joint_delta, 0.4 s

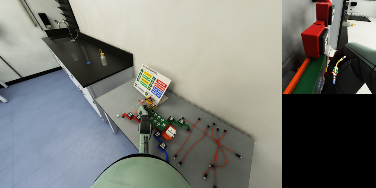R joints 5 -7 125 3 -48 -69, 611 -62 92, 64 -57 -52, 71 70 9, 0, tips 21 42 129, 27 68 131, 8 54 76, -13 51 68. Torso joints 587. Base. Head 0 44. Camera 112 0 771, 72 0 -69, 0 -100 0

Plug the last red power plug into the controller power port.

R500500501499500500501t502503499i500496497m500500500r500501499 B500500500
